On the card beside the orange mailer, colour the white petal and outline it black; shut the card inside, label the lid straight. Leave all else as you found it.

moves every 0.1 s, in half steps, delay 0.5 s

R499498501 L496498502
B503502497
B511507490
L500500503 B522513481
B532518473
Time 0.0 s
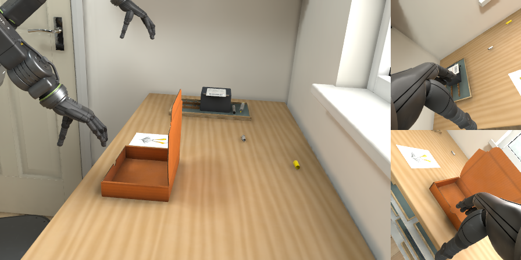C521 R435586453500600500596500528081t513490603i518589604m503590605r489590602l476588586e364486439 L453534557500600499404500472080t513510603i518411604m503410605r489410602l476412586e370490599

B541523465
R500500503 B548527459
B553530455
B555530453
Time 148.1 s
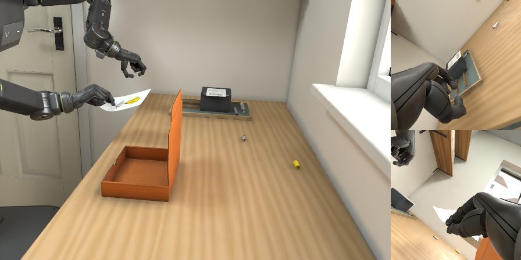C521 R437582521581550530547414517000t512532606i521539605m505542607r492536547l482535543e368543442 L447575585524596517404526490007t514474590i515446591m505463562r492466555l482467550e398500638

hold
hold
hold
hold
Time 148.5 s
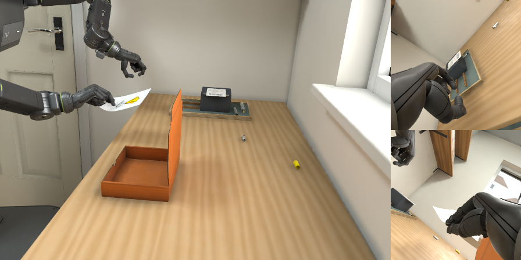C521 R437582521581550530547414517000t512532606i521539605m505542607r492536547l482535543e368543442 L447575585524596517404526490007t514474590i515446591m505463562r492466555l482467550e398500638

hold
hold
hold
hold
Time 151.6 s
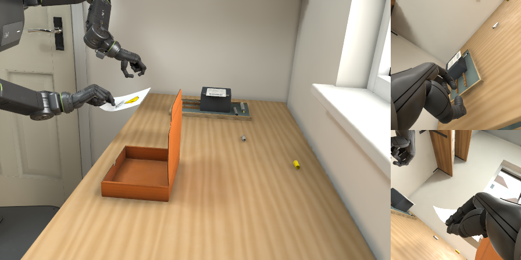C521 R437582521581550530547414517000t512532606i521539605m505542607r492536547l482535543e368543442 L447575585524596517404526490007t514474590i515446591m505463562r492466555l482467550e398500638

hold
hold
hold
hold
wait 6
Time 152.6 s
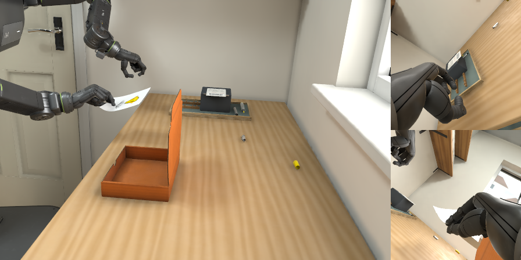C521 R437582521581550530547414517000t512532606i521539605m505542607r492536547l482535543e368543442 L447575585524596517404526490007t514474590i515446591m505463562r492466555l482467550e398500638

hold
hold
hold
hold
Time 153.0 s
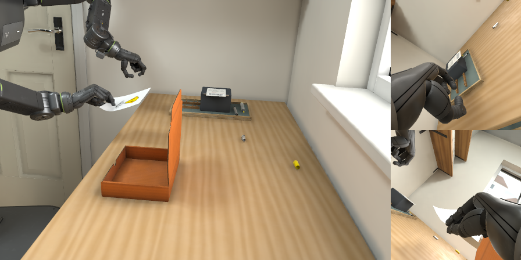C521 R437582521581550530547414517000t512532606i521539605m505542607r492536547l482535543e368543442 L447575585524596517404526490007t514474590i515446591m505463562r492466555l482467550e398500638

hold
hold
hold
hold
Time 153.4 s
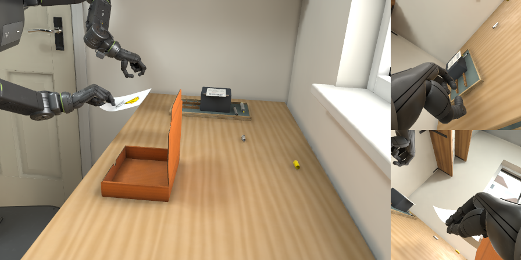C521 R437582521581550530547414517000t512532606i521539605m505542607r492536547l482535543e368543442 L447575585524596517404526490007t514474590i515446591m505463562r492466555l482467550e398500638

hold
Ri495491496
hold
hold
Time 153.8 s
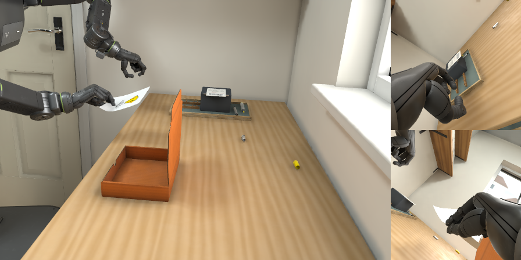C521 R437582521581550530547414517000t512532606i521539605m505542607r492536547l482535543e368543442 L447575585524596517404526490007t514474590i515446591m505463562r492466555l482467550e398500638

Ri495490495
hold
hold
hold
hold
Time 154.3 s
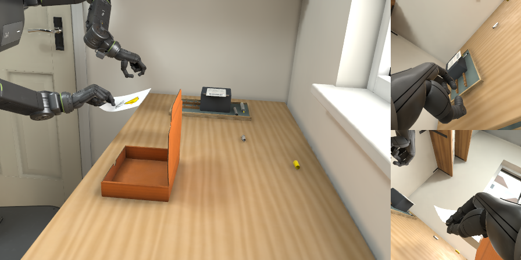C521 R437582521581550530547414517000t512532606i521540605m505542607r492536547l482535543e368543442 L447575585524596517404526490007t514474590i515446591m505463562r492466555l482467550e398500638

R505498491501510501500
R513498479503520505500
R522498466506530508500e509504505
R526496459506538511500
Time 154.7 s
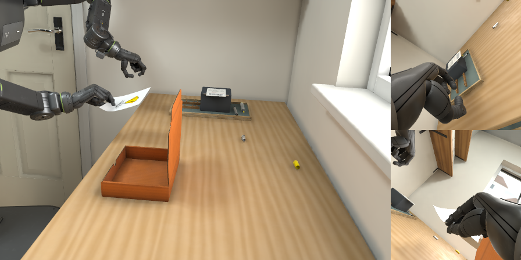C521 R437582521581550530547414517000t512532606i522539605m505542607r492536547l482535543e368543442 L447575585524596517404526490007t514474590i515446591m505463562r492466555l482467550e398500638

R528496456508542512500
R530496454508544512500e498522511
R530496454508544512500e491532513
R531496453508544512500e487540518
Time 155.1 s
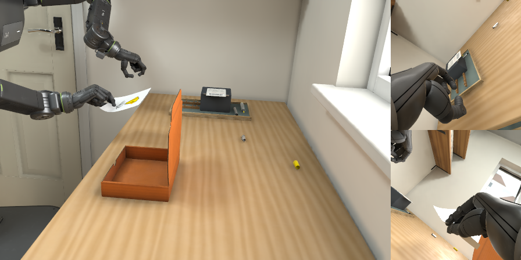C521 R439582518582551525550414512000t512532606i522539605m505542607r492536547l482535543e369544442 L447575585524596517404526490007t514474590i515446591m505463562r492466555l482467550e398500638

R531496453508546512500e489542522
R532496451508546512500e489548528
R532496451508546512500e484558536
R532496451508544512500e475572547
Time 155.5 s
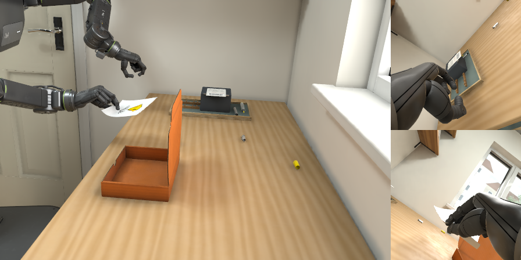C521 R444582509582557507557418494000t512532606i522539605m505542607r492536547l482535543e369546444 L447575585524596517404526490007t514474590i515446591m505463562r492466555l482467550e398500638

R534496450508544512500e470584564
R535498445506544511500e474588578
R538498442506546511500e484584593
R539500438508546512500e499574601
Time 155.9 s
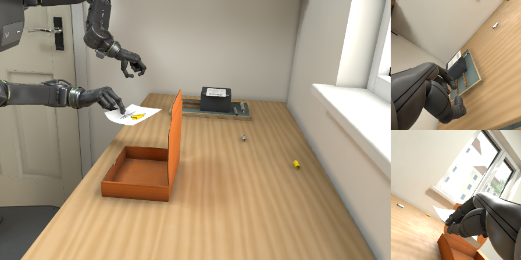C521 R451581500576563488559424474000t512532606i522539605m505542607r492536547l482535543e366554448 L447575585524596517404526490007t514474590i515446591m505463562r492466555l482467550e398500638

R541504435508544512500e516558600
R543506434506542511500e531542594
R546510433506538511500e539528588
R544510435505534510500e547516582
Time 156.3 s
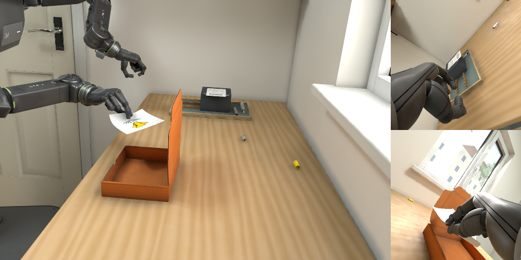C521 R457581490566570472555430454000t511532606i522539604m505542607r492536547l482535543e362569460 L447575585524596517404526490007t514474590i515446591m505463562r492466555l482467550e398500638

R540510439503530508500e550506571
R535510448503526505500e547500555
R522506466502516504500e535496536
hold
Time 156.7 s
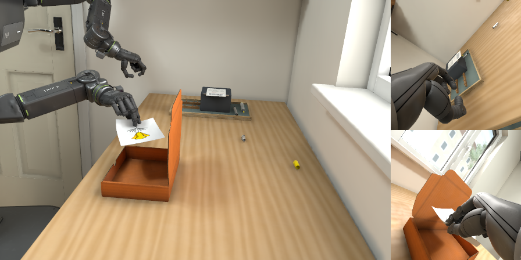C521 R465583478551577460546437437000t511532605i522539604m505542607r492536547l482535543e365578477 L447575585524596517404526490007t514474590i515446591m505463562r492466555l482467550e398500638

hold
hold
hold
hold
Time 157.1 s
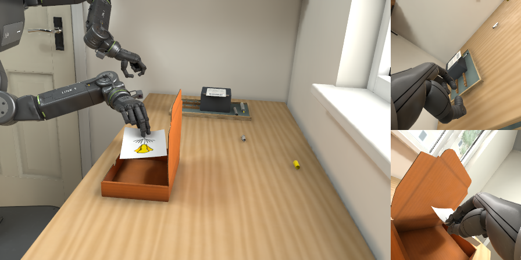C521 R472585467539580455537442428000t511532605i522539604m505542607r492536547l482535543e373578487 L447575585524596517404526490007t514474590i515446591m505463562r492466555l482467550e398500638

R499500501501502499500
R500510500506506500500e507502522
R501522499510510501500e514504539
R503532497514514502500e515502540
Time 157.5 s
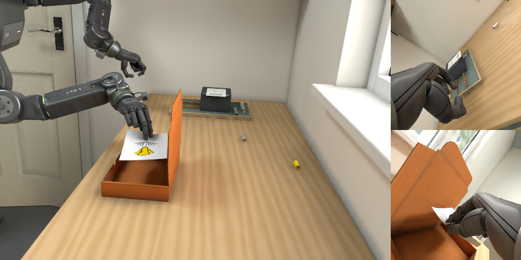C521 R473585466537581454536442427000t511532605i522539604m505542607r492536547l482535543e373578488 L447575585524596517404526490007t514474590i515446591m505463562r492466555l482467550e398500638

R500538497514514502500
R500540497511512502500
R499538499509508502500
R499534501
R499530501503502500500
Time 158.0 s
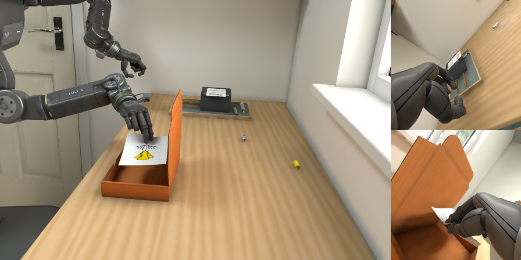C521 R473589465535583457533446422000t511532605i522539604m505542607r492536547l482535543e375579493 L447575585524596517404526490007t514474590i515446591m505463562r492466555l482467550e398500638

R497530500
R497528500i495491496
R497518500t503517493i497497499m499493495r500499501l500500501
Rt502499498i499510501m500508498r500499503l500499502
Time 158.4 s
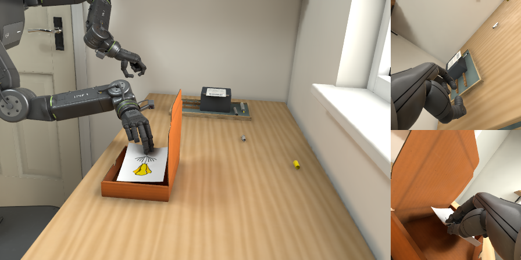C521 R473597465531586460529451418000t511532605i522539604m505542607r492536547l482535543e376578495 L447575585524596517404526490007t514474590i515446591m505463562r492466555l482467550e398500638

Rt502486499i500520501m500519499r500497506l501498506
Rt502483499i499521500m500519499r500499507l500499504
hold
Rt500494500m500504500l500500501
